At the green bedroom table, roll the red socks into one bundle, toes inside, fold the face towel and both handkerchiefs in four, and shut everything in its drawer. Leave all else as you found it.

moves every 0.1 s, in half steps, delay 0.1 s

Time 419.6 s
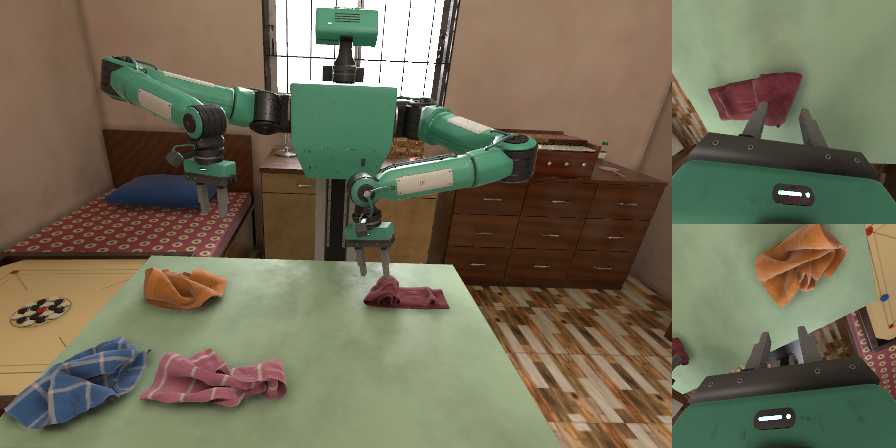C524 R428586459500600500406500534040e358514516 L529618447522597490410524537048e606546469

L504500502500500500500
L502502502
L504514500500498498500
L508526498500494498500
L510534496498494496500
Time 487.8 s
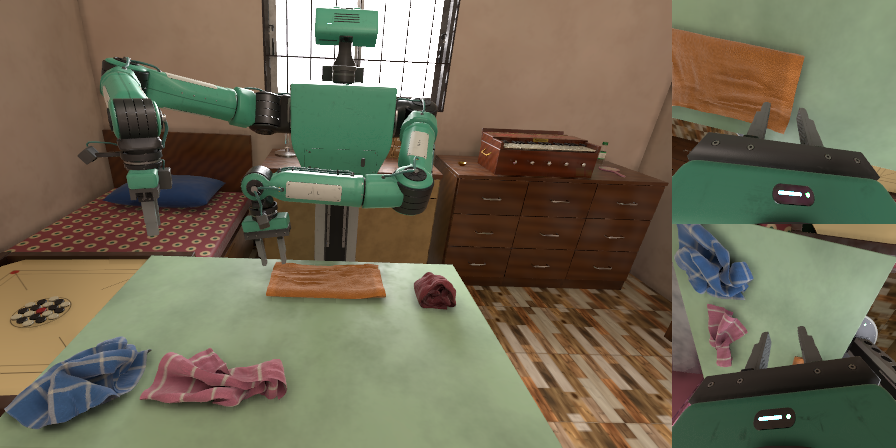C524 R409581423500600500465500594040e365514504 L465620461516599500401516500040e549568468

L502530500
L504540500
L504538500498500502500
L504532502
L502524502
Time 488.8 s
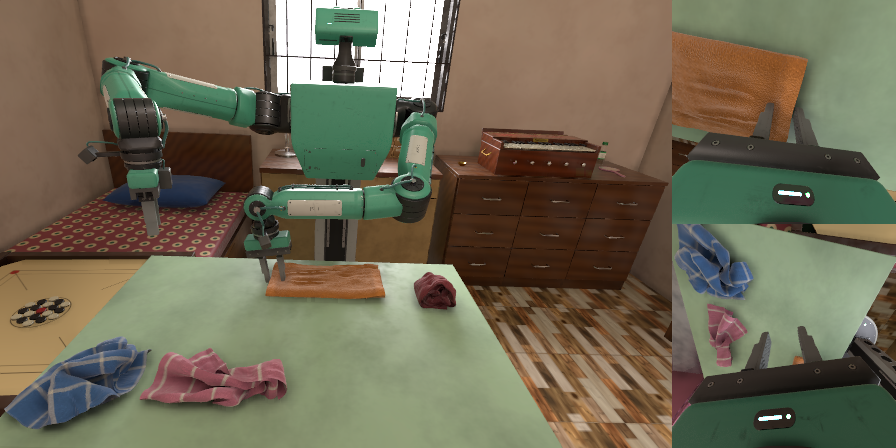C524 R409581423500600500465500594040e365514504 L465633461517598499402517500025e549575471

L510504500500500490490
L514504500500500488490
L512504502500500488496
L512504502500500484500e474488502
L512504502500500482493
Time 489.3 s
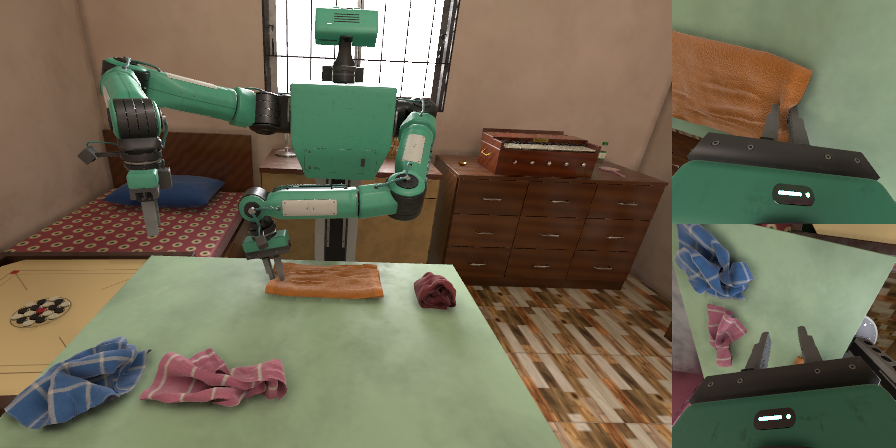C524 R409581423500600500465500594040e365514504 L467633461527596499404527500014e544572471

L512504502500500486493
L510504502500500494494
L512504502500500498494
L510504500500500498495
hold
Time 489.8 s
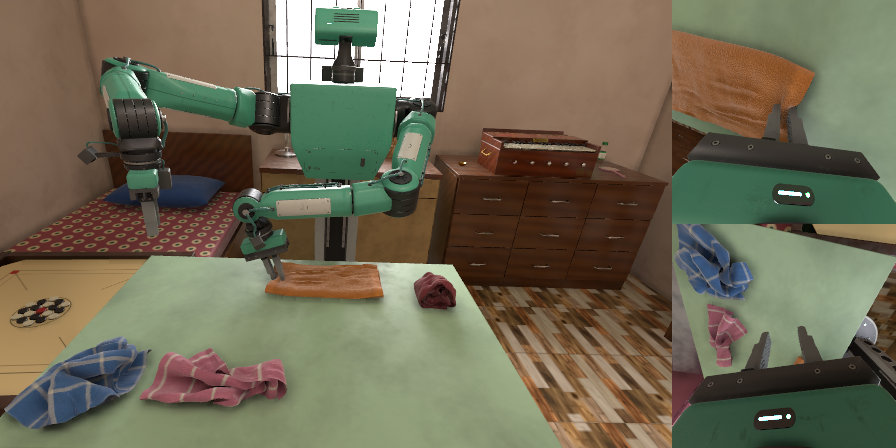C524 R409581423500600500465500594040e365514504 L468633461532595500405532500011e542571471

hold
hold
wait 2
L508484500500500508500
L510464500500500516500
L512450502500500520500
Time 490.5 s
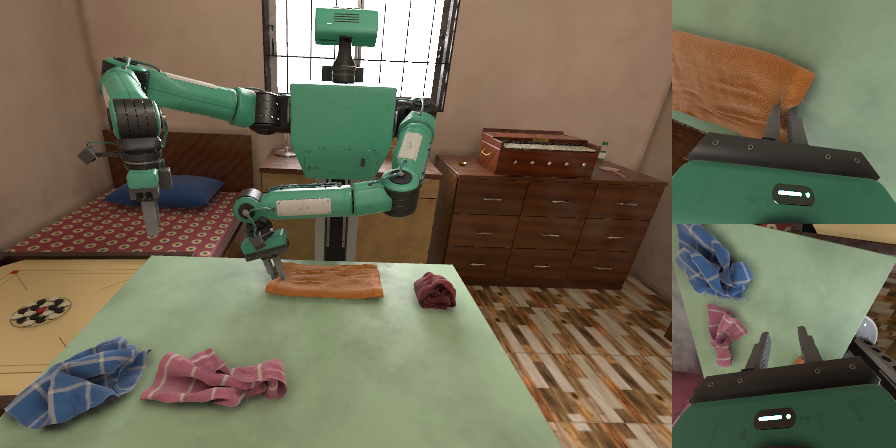C524 R408581423500600500465500594040e365514504 L468631461529596500404529500011e546571470

L516448504500500520500
L518452502500500520500
L522454502500500520500
L528456502500500520500
L532458502500500520500e564492492
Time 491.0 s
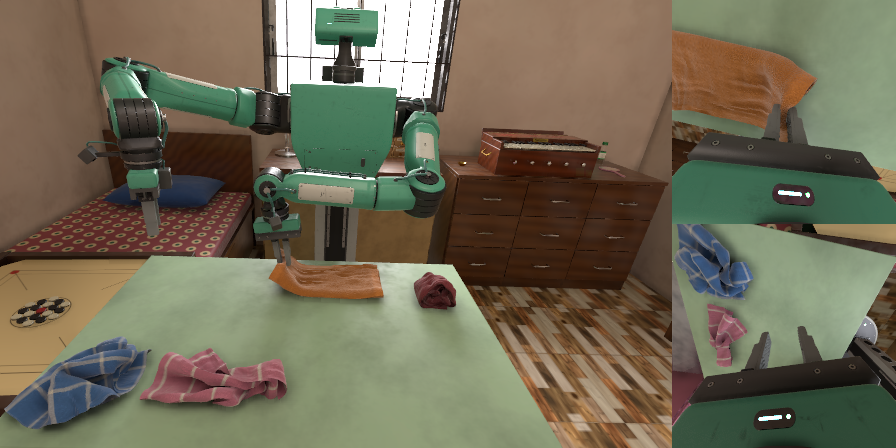C524 R409581423500600500465500594040e365514504 L473619461512599499401512500011e561570467

L536462502502500520500
L538464502502500520500
L542470502500500520500
L544472500500500520500
L548478500500500520500
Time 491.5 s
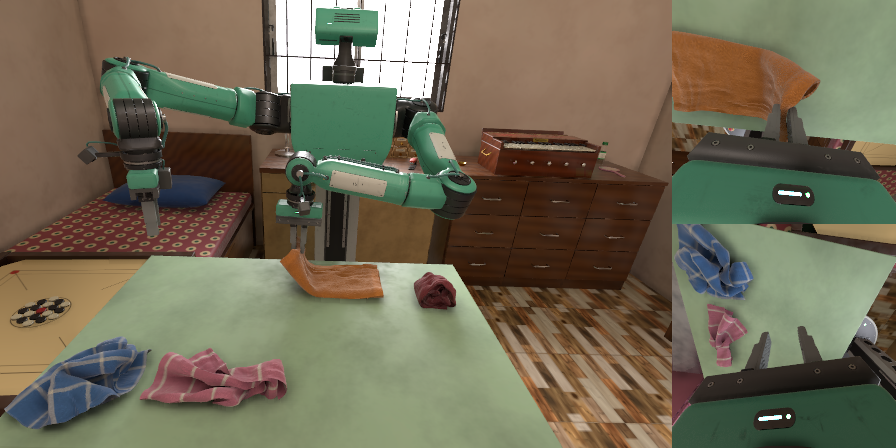C524 R409581423500600500465500594040e365514504 L482610461493600499400493500011e580570467

L548482502500500520500
L552486502500502520500
L552488502502502520500
L554494502502500520500
L554500500500500520500
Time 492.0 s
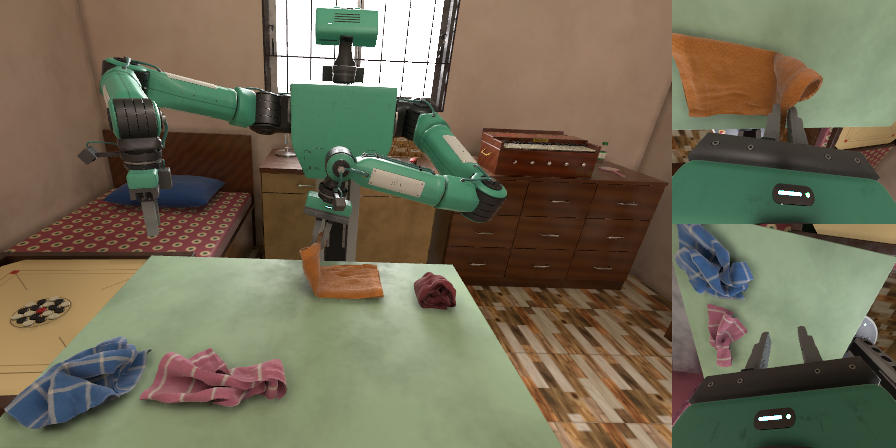C524 R409581423500600500465500594040e365514504 L495606461475597500403475501011e600574474

L552506500500500520500
L552508500500500520500
L552512502500500520500
L552516502500500520500
L550520500500500520500e570514556
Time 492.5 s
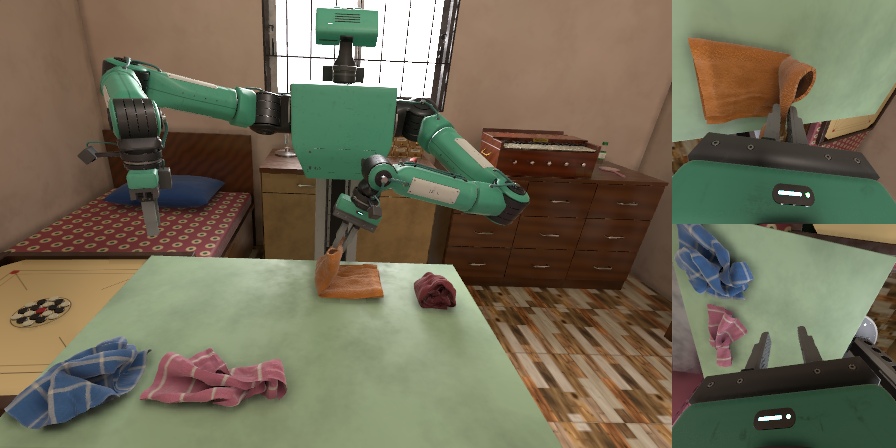C524 R409581423500600500465500594040e365514504 L510609460456590500410456501011e620580486

L548524500500500520500
L546528500500500520500
L542532502500500520500
L538534502500500520500
L534536500500500520500
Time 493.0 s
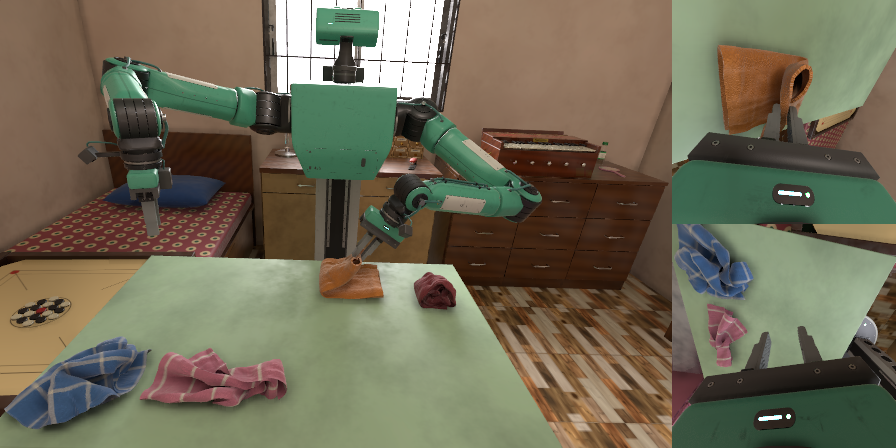C524 R409581423500600500465500594040e365514504 L520616460442582500418442501011e635584502

L532540500500500520500
L528540500500500520500
L522540502500500520500
L518540502498500518500
R500498502 L510526502498500512500
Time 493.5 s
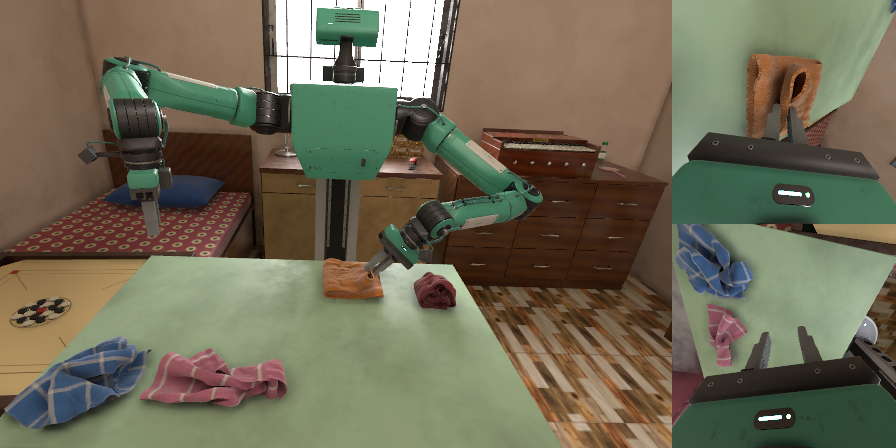C524 R409581423500600500465500594040e365514504 L527627460427569500431427501011e642588515

hold
hold
hold
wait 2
L498498504
hold
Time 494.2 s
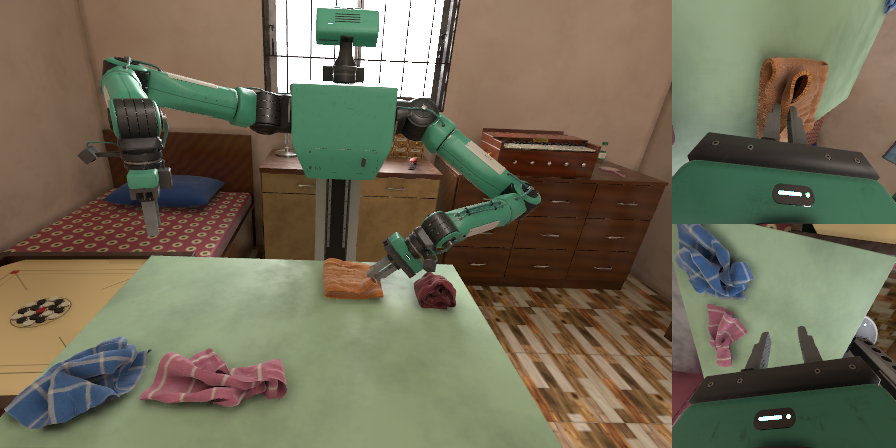C524 R409581423500600500465500594040e365514504 L527628460426567500433426501011e643589516

hold
hold
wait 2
L506498502500500490500
L510498502500500482500
L510496502500500476500
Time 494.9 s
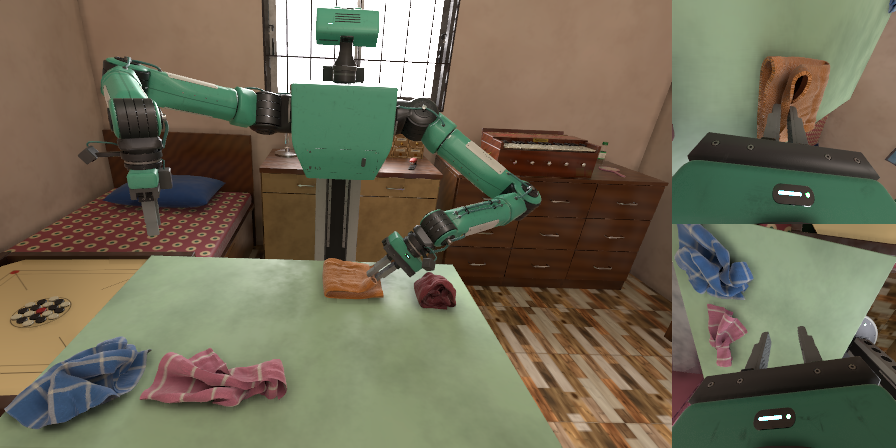C524 R409581423500600500465500594040e365514504 L529628460432573500427432501011e642588514

L510496502500500478510
L504494502500500486503
L498494502500500494513
L492492502
L494492502
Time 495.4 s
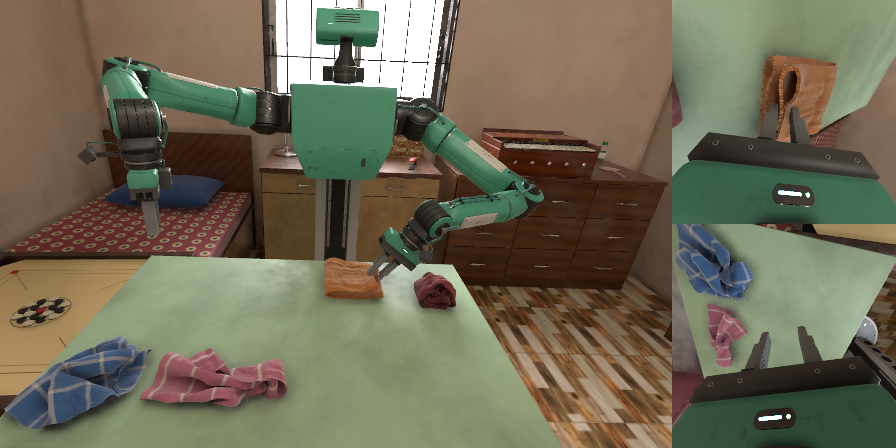C524 R409581423500600500465500594040e365514504 L529627461439579500421439501028e641586510

L504490502
L516486502
L524484502
L524482502
L522470502
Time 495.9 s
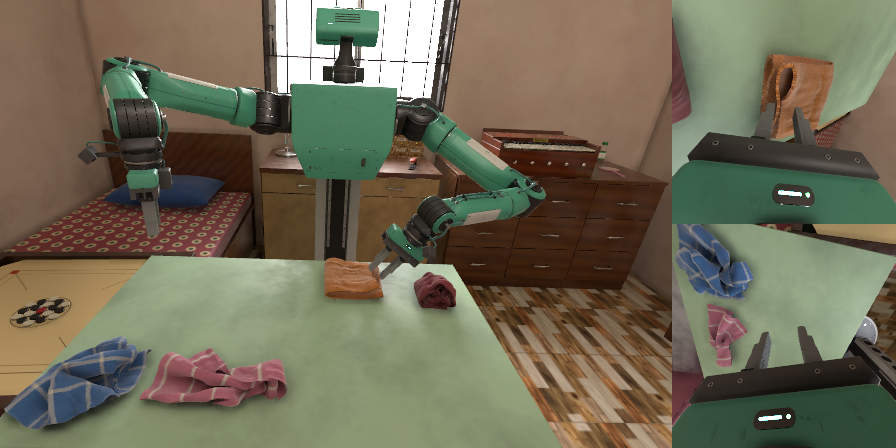C524 R409581423500600500465500594040e365514504 L532624461439579500421439501028e643583512

L520460502500502500503
L520454502e514472498
L520454500500500498503
L514450494496504488500
L508448488494510478500
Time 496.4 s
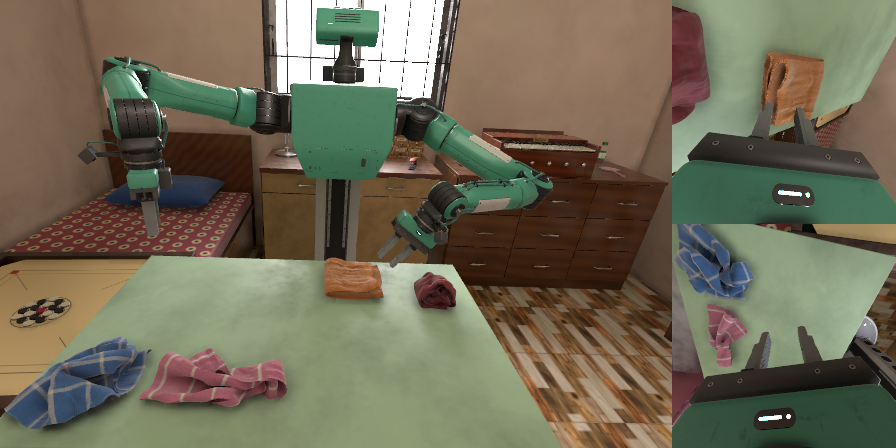C524 R409581423500600500465500594040e365514504 L537611460443582500418443504032e646577511

L504446482494512472500
L502448480494512472503
L504446480492512472500
L506450484492512472500
L504468490496508482500
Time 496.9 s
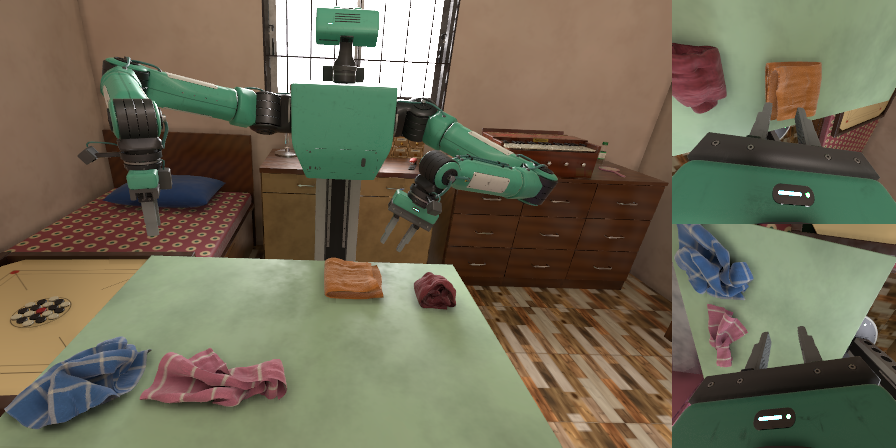C524 R409581423500600500465500594040e365514504 L538598455465594500408466516035e639568496

L500486498
hold
hold
L502500502498500500500
hold
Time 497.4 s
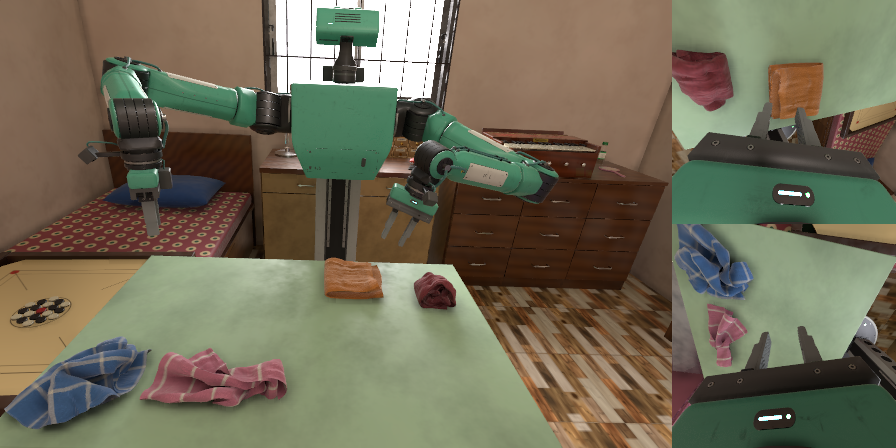C524 R409581423500600500465500594040e365514504 L538598454466594500407467517035e638567495

B501497500
B503487500
B505473500
B508459500
B510448499
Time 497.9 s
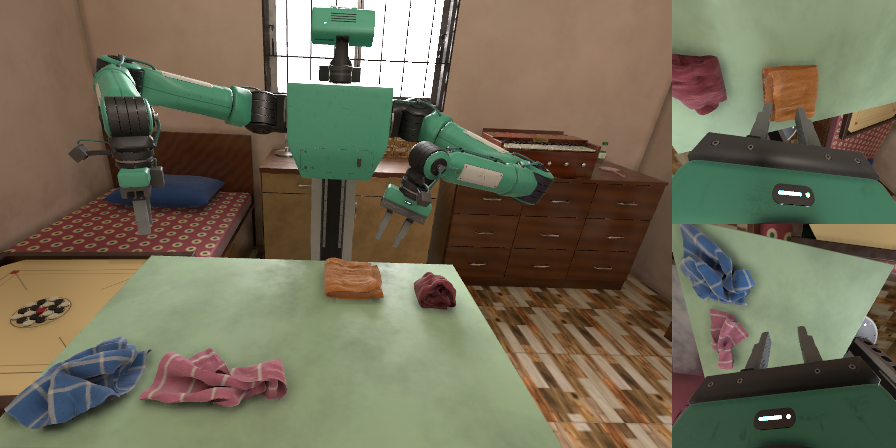C524 R400580421499600500465500594040e355514502 L529598452466594500407466517035e628567493

B511441499
B512438499
R502496504500500500500 B512439500
L502498502 B511444500
B509452500
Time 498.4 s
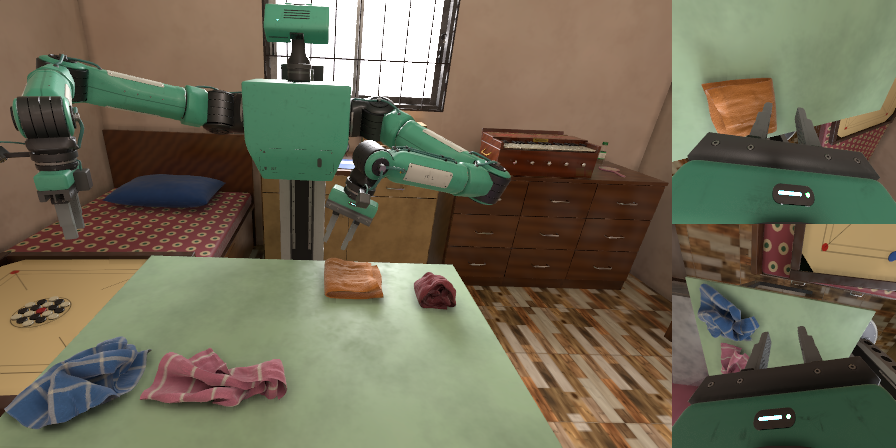C524 R367581415500600500465500594040e324514497 L497598446466594500407467517035e597567486

B507464499
B505476499
hold
hold
hold
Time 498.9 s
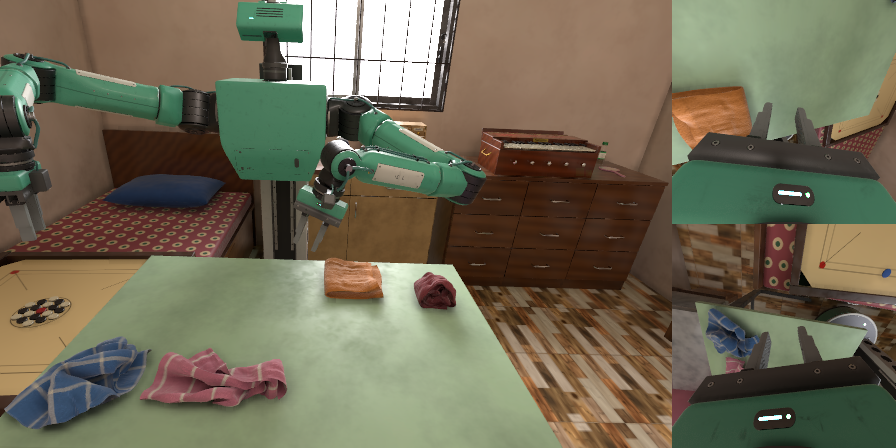C524 R356581413500600500465500594040e313514495 L486598444466594500407467517035e586567484

hold
hold
hold
hold
hold
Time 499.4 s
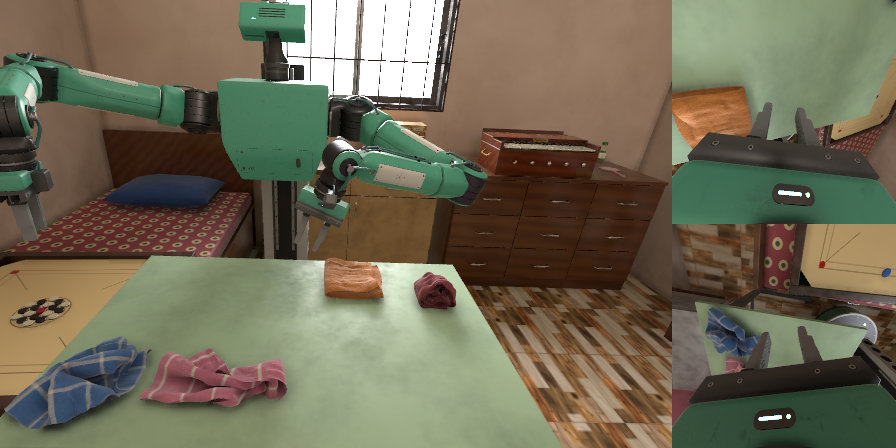C524 R356581413500600500465500594040e313514495 L486598444466594500407467517035e586567484

L500500500500502500500
R508502506 L486506486496514498500
R514506508 L472512472494526494500
R518508510 L464516464494532492500
R518506510 L462516462492534492500
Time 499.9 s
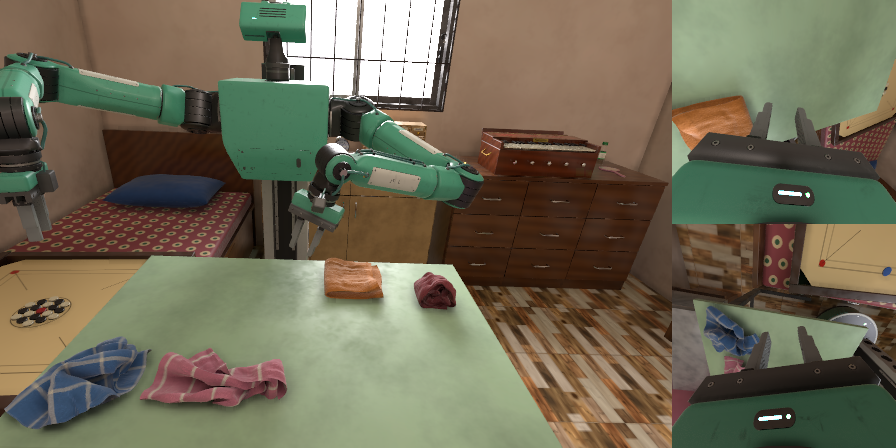C524 R359582415500600500465500594040e313515494 L480601438470595503411471535035e579568478

R520504510 L464514464492534492500
R520504510 L466514466492532492500
R520506510 L466516464492532494500
R520506512 L464516462492532494500
R518506510 L464516462492532492500
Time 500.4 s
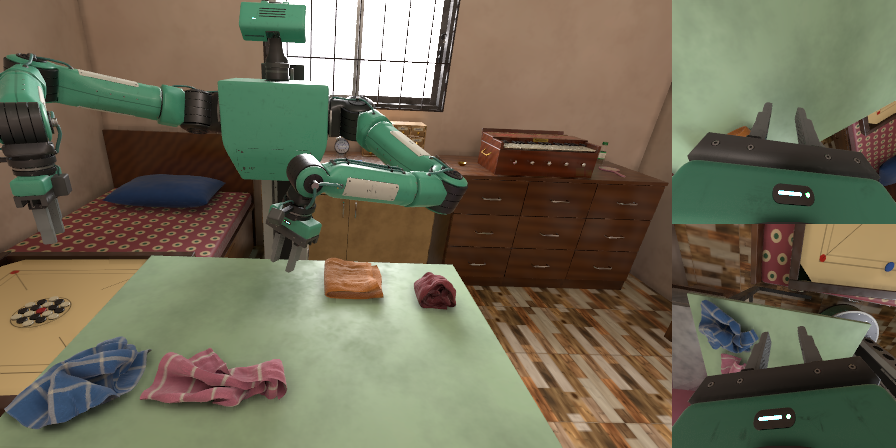C524 R364584417500600500465500594040e314515494 L471605428477597504424480562035e566568469

R518506510500500500497 L464516464492534492500
R520506510 L466514462492534492500
R520504512 L466514462492532494500
R520504510 L466514464492532494500
R520506510 L466514464492532492500
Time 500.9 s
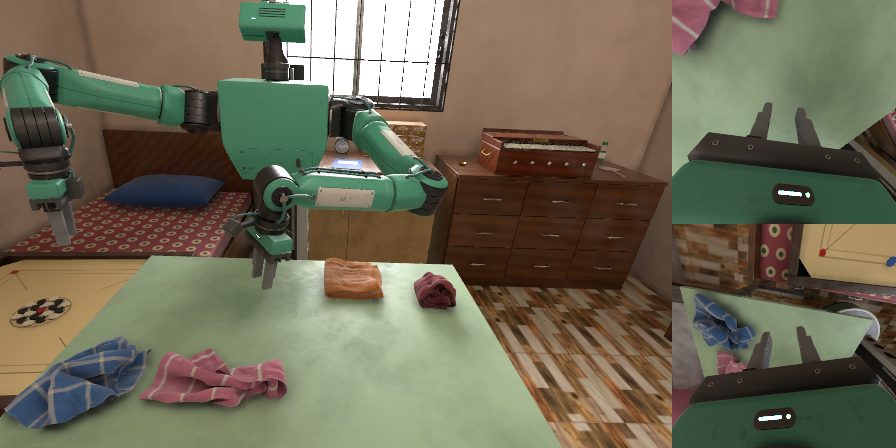C524 R368586419500600500465500594037e314515493 L462609418484599504443487581035e551566461

R520506510 L466514462492532492500
R518506510 L466516460492534492500
R520506510 L466516462492534494500
R520506512 L464514462492532494500
R520504512 L466514462492532494500
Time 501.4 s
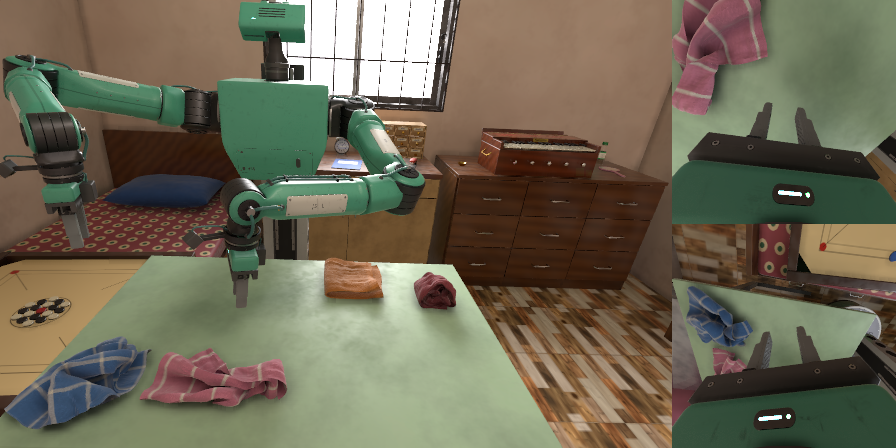C524 R373589421500600500465500594037e315516491 L452614407493600502472496596035e536564456

R520504510e510494490 L464514462490534492500
R520506510 L466514462490532492500
R520504510 L466514462492532492500
R520506510 L466514460492534494500
R518506510 L466512464492532494500
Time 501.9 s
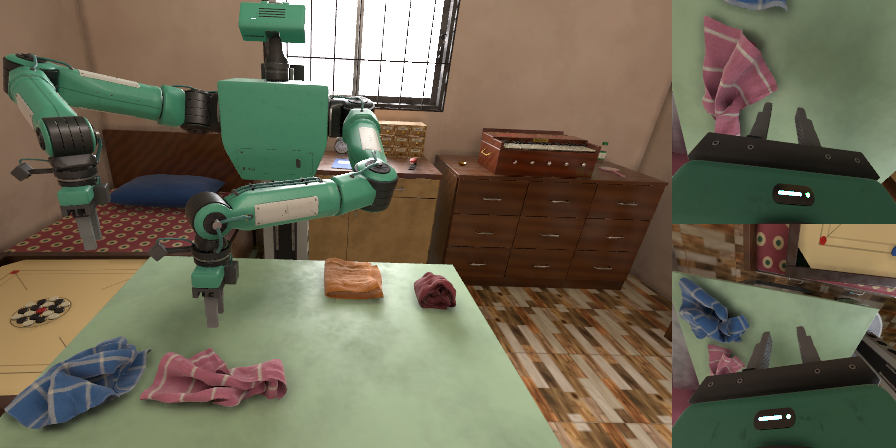C524 R378591423500600500465500594037e317515490 L442619396499600496502504600035e520561454

R512502508 L480508478494520496500
R506498504 Le480492498
hold
L504496502
hold
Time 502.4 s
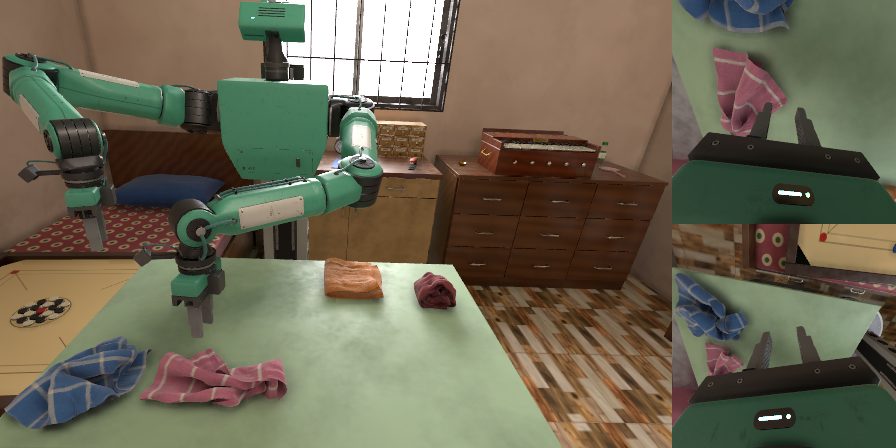C524 R379591423500600500465500594037e317515489 L440619394500600495508505600035e515560453

hold
L504516498502500500500
L508536494502500500497
L510548494502500500500
L508546494502500500500
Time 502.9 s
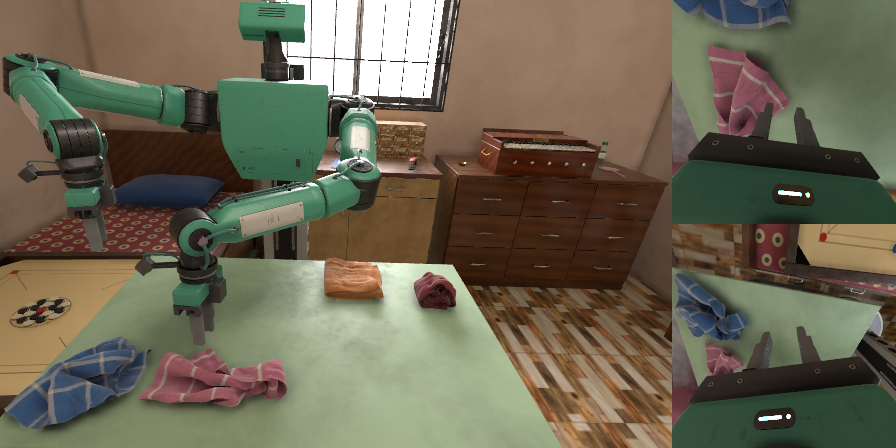C524 R379591423500600500465500594037e317515489 L441626393500600496508504600032e513563454

L506536498502500500500
L502526500
L502522502
L502520502500500500496
L502512500
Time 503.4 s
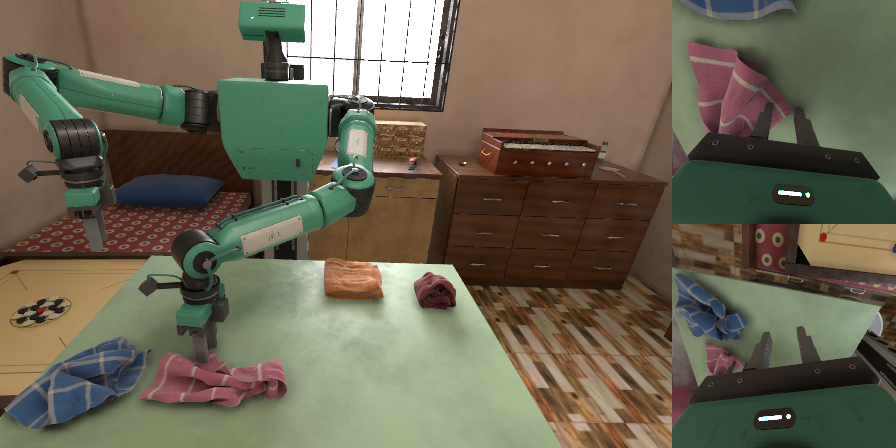C524 R379591423500600500465500594037e317515489 L442634392500600497508503600028e511566455

L502502498498500500493
L502502496
L502502494498500500495
L502502492
L502502492496500500494
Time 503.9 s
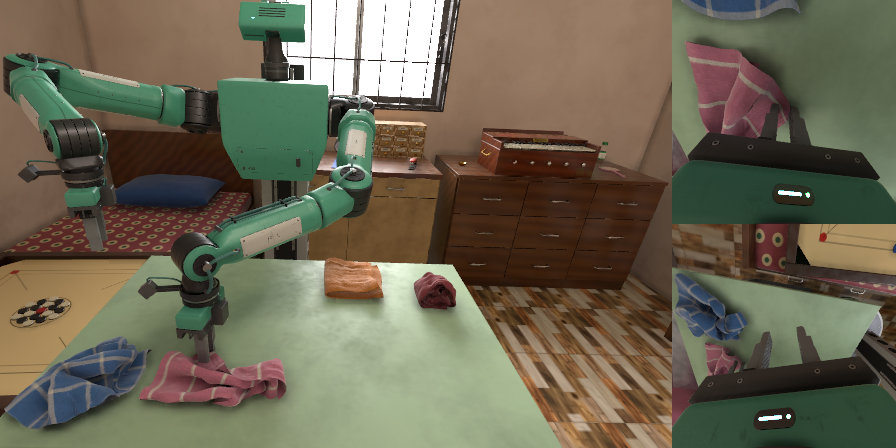C524 R379591423500600500465500594037e317515489 L442634391500600497508503600016e510566455

L502502492
L502502496496500502495
L502502496496500502495
L502500498496500500495
hold
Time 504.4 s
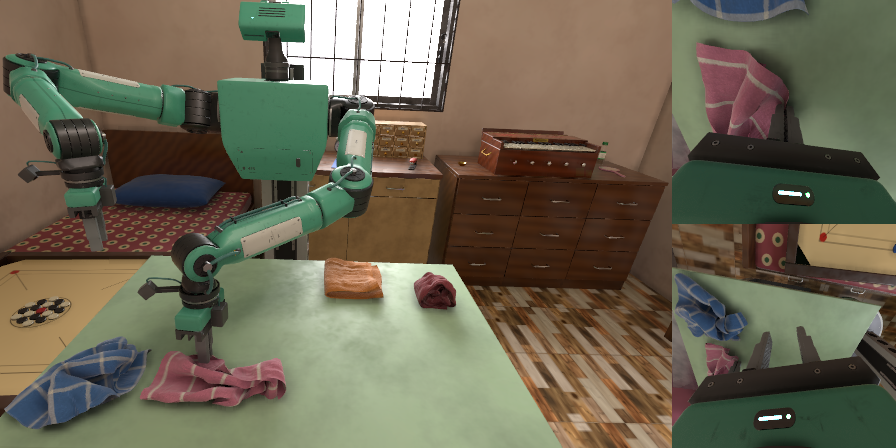C524 R379591423500600500465500594037e317515489 L442634389500600493508507599002e510566455

hold
hold
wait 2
R512498494500512500500 L502484514
R522500484500522500500 L504470524
R528500480500528500500 L506462530e528484494
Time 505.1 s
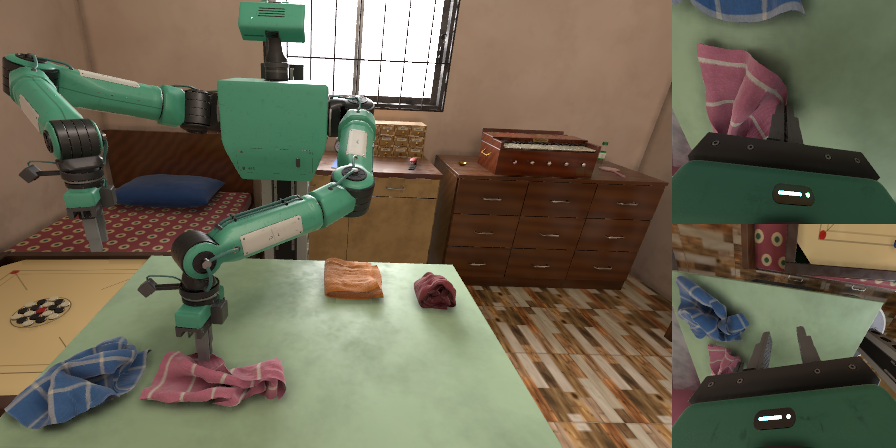C524 R381591421500600500475500597037e319514487 L442630392500600493508507599002e513566455

R528500480500528500500 L508466532502498502500
R526500482500528500500 L510474540502496500500
R524500482500530500500 L510482548502492500500
R526500482500530500500 L512488554502492500500
R526500482500528500500 L512492558504492502500
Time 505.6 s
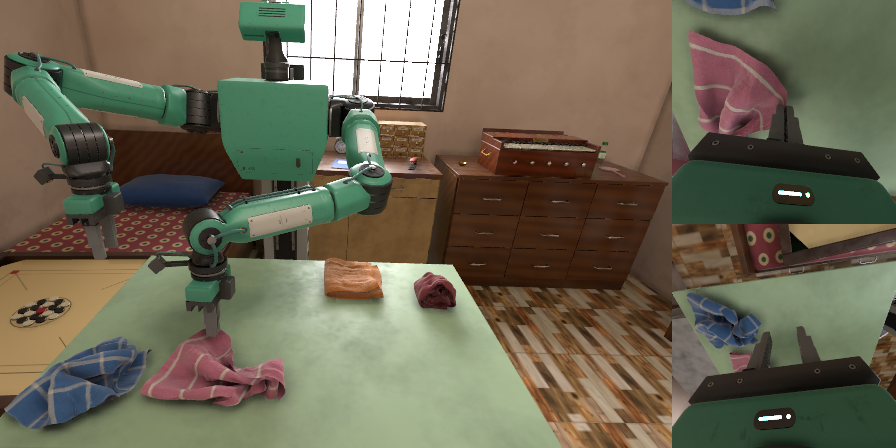C524 R387592416500600500499500600037e325514481 L444625402500600493504507600002e523564455

R528500482500528500500 L514494558504490502500
R526500480498528500500 L514494558504490500500
R526500480498528500500e532494476 L514494558504492500500e528502504
R524500482500528500500 L512494558504492500500
R526500482500528500500 L514494558502490500500
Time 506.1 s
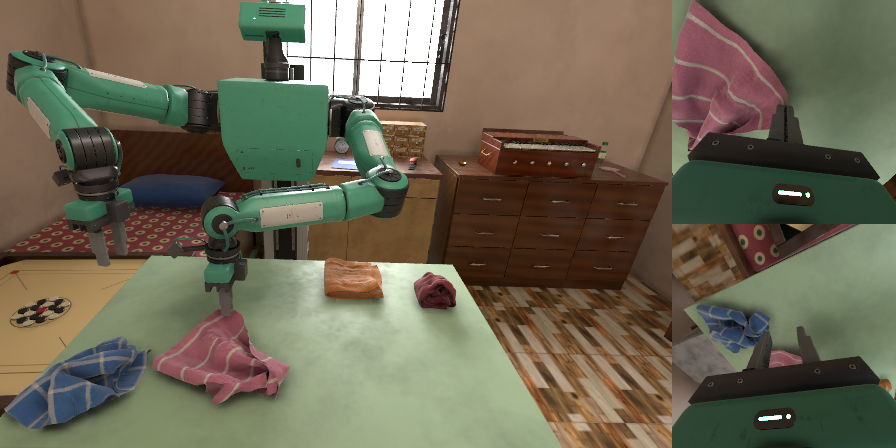C524 R394592410500600500527500596037e332513476 L447624418500600496495504600002e532566456

R526502482500530500500 L514494558502490500500
R526500480500530500500 L514494558504490500500
R526500480498528500500 L514494558504492500500
R526500482498528500500 L514496558504492500500
R526500482500528500500 L512494558504492500500
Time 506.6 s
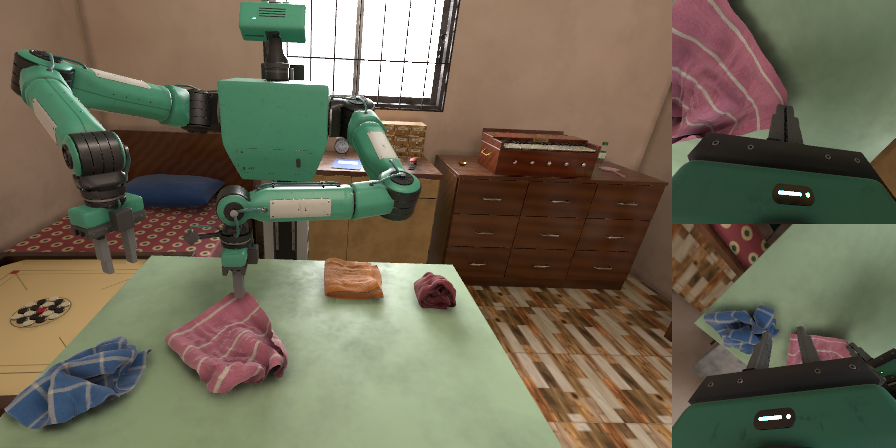C524 R399593405500600500549500587037e339513470 L450623431500600498488502599002e539569458

R526500482500528500500 L512494558502490500500
R524500482500526500500 L512494554502490502500
R516500490498518500500 L508496536
R508498498
hold
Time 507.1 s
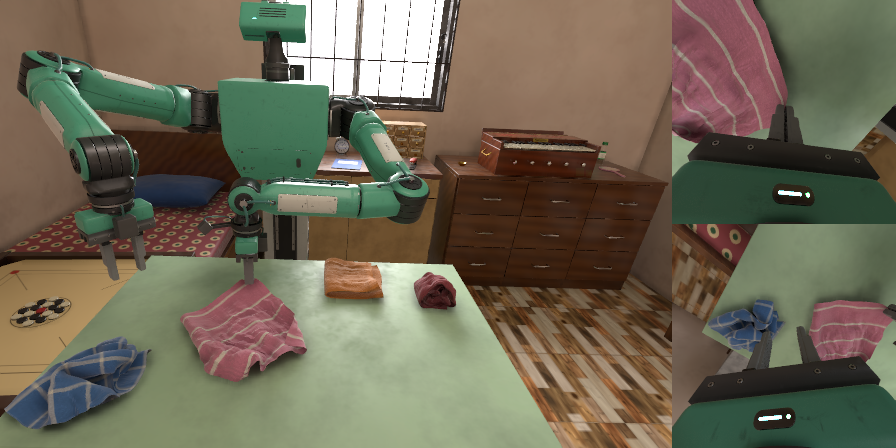C524 R404593401500600500564500577037e344513467 L452622441499600500482500598002e543571460

hold
hold
hold
L502498502
hold
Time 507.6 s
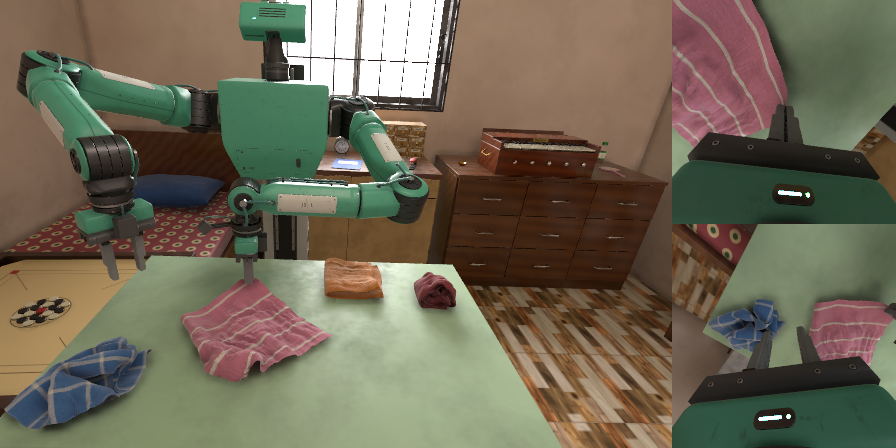C524 R404593401500600500564500577037e344513467 L452622441500600500482500598002e543571460

L502500502496500498500
L500510504484502498500e502494498
L500518508472504498500
L500520510466506498500
L500520510464506498500
L500520510464506500500
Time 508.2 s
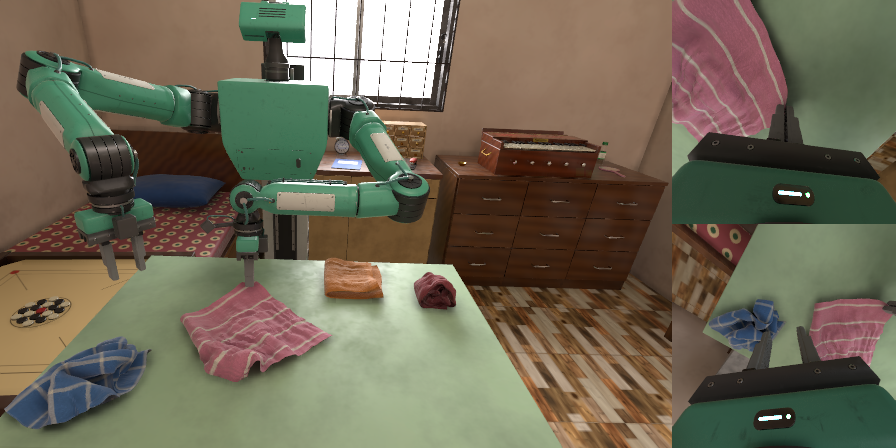C524 R404593401500600500564500577037e344513467 L452626442501598480485520597002e544571460

L500520510464506500500
L500520510464506498500
L498516508466506498510
L498506504480504500508
L502498498492500500508
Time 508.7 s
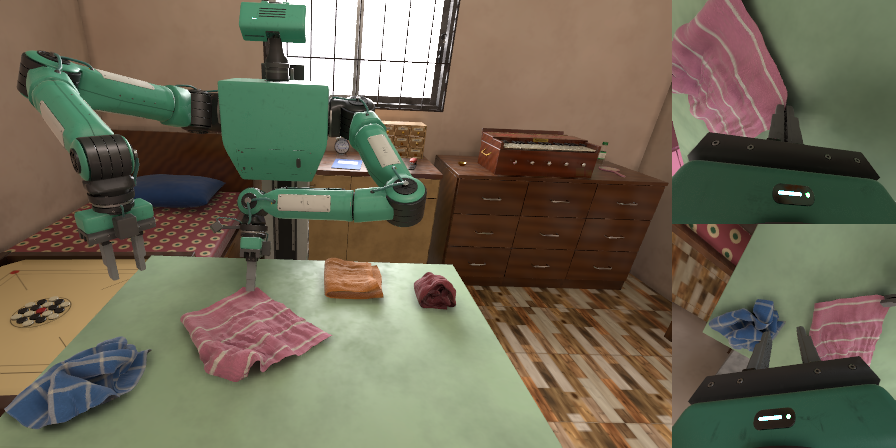C524 R404593401500600500564500577037e344513467 L452631444500587451491549587012e543574461

L504494494
L502494498500500500500
L502492512
L500490526
L500488534
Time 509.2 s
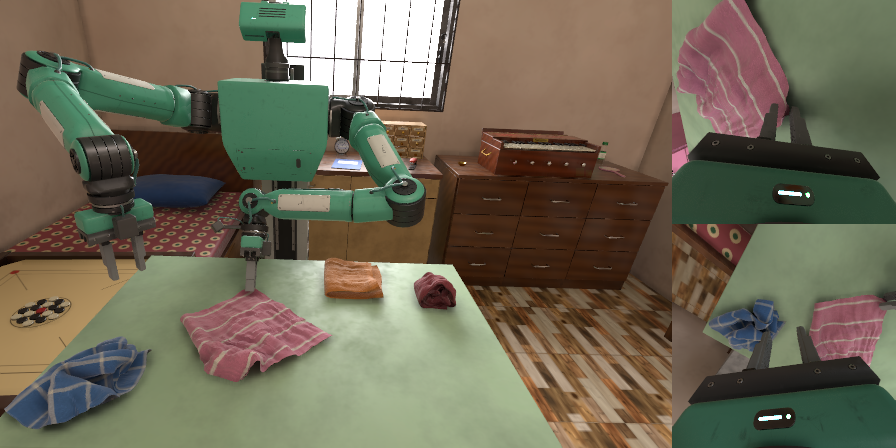C524 R404593401500600500564500577037e344513467 L452630445500587450490550586018e543574461

L502482534500500500504
L506454528e502478492
L510434520
L508450512
hold
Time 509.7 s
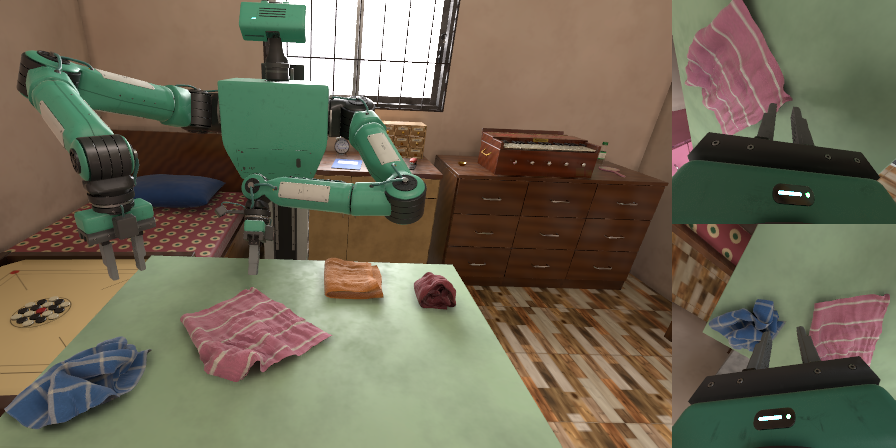C524 R404593401500600500564500577037e344513467 L453619451500586450490550586022e544569460

hold
hold
hold
R506500516500494500500 L512494490502514496503
R510504528500488500497 L526490480506528494504
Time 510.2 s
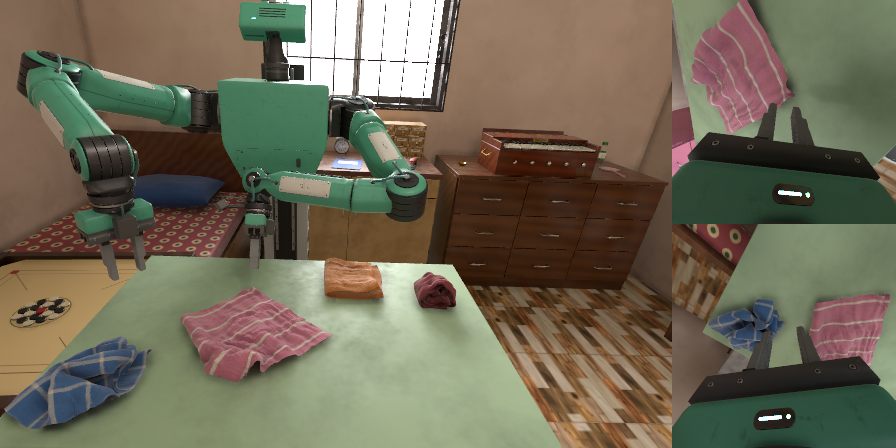C524 R404594403500600500562500579037e344513467 L455619450499587451497549587026e545568460

R512506534500486500500e496496504 L534486474508534492500
R514506534500486500500 L532488474506532492500
R514506536500484500500 L532488472506532492500
R512506534500484500500 L532490474506534492504
R512506534502486500500 L532488474508534492500
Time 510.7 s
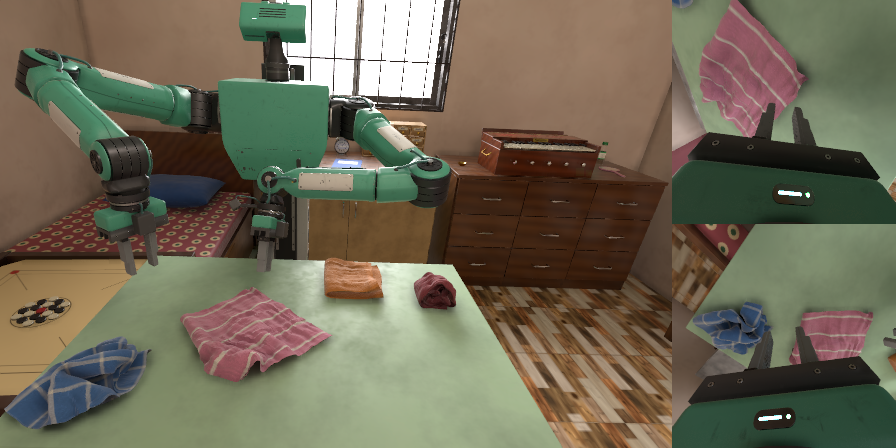C524 R408596411500600500550500586034e342512469 L463616443491591459527542586030e559559462

R512506534502486500500 L532488474508534492500
R512506534500486500500 L532488472506532492500
R514506534500486500500 L532490472506534492504
R520510536500486500500 L534492472506534492500
R526514536500486500500 L534494472506534492500
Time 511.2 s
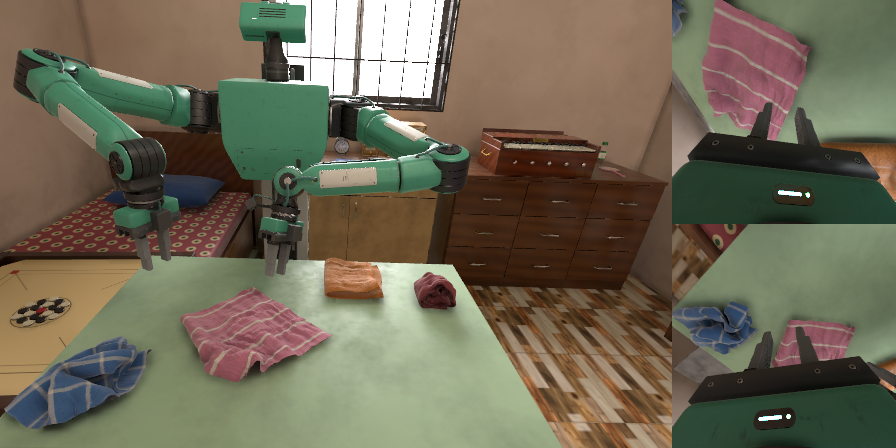C524 R412599420500600500539500592034e340512470 L471614435486594468555534576034e569551466

R532516536500486500500 L534498470506534490500
R538518538498486500500 L534500466508534490500
R546524538498484500500e528502482 L538504464508534492500e516480508
R550528538498484500500 L538506466508534492500
R554528540498484500500 L538508464506536492500
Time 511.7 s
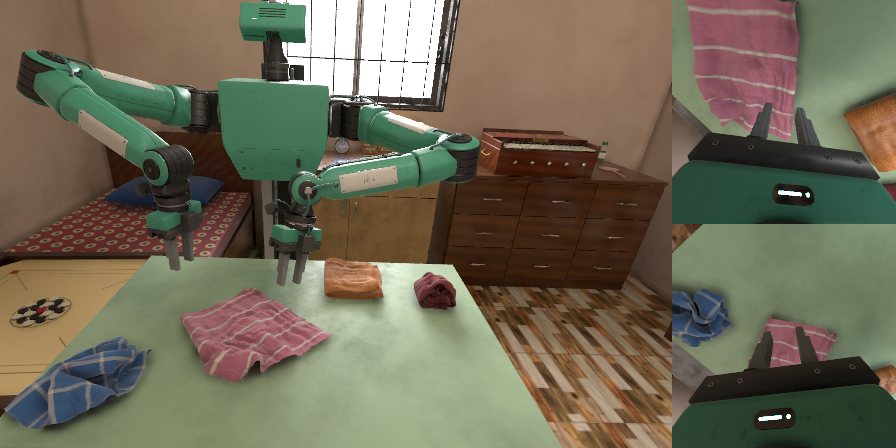C524 R423605429500600498526502597034e346513466 L481615426486597480578524558034e574546469

R556528540498486500500 L538508464506536490500
R556526538498486500500 L538508462506534490500
R556526538498486500500 L536508464506534490500
R554528540498484500500 L536508464508536492500
R554528540498484500500 L536506464508536492500
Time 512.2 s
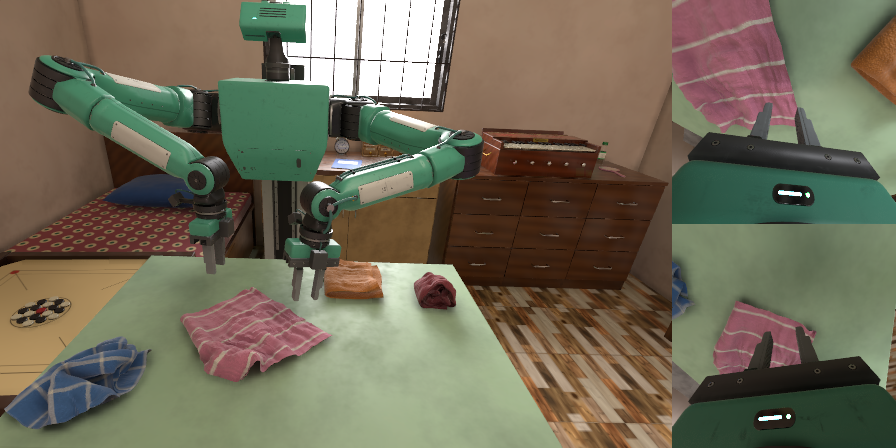C524 R437612438499600497513504599034e356516460 L490618416488599491594514531034e575545469

R554528538498484500500e554512478 L538506462506534490500
R554528540498486500500 L538508462506534490500
R554528538498486500500 L538508464506536490500
R552526538498486500500 L536508466506534492500
R532516524 L522502480504520494500
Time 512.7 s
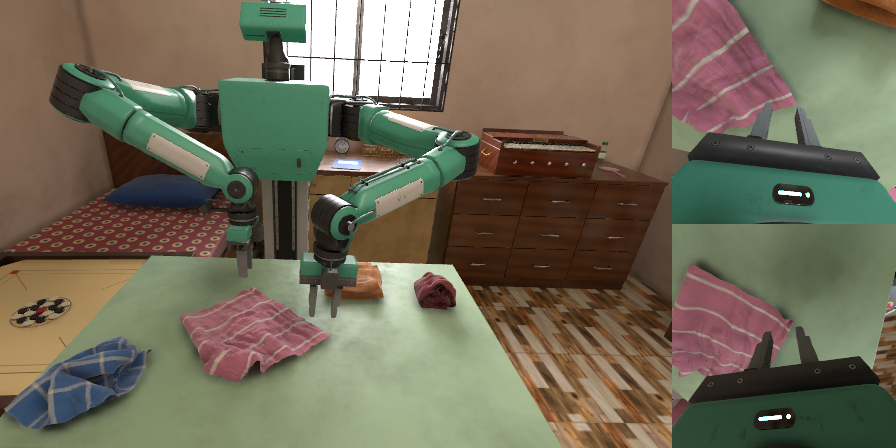C524 R451620447499600495500505600034e370519455 L500620406494600500600506502034e572545467

R512504512500496500500
hold
L498498502
R498498500
hold
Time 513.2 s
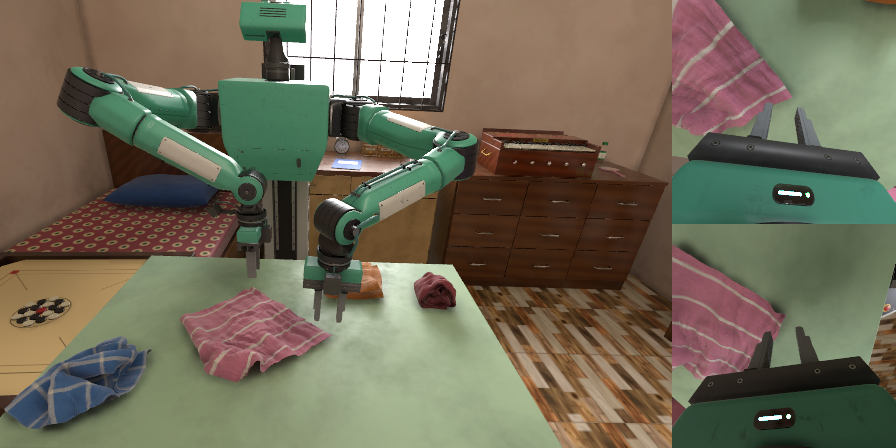C524 R452620448499600495499505600034e372520455 L500620406495600500600505501034e571545467

R498498500
R496498500 L498500500
hold
hold
hold
R496516498 L500516504
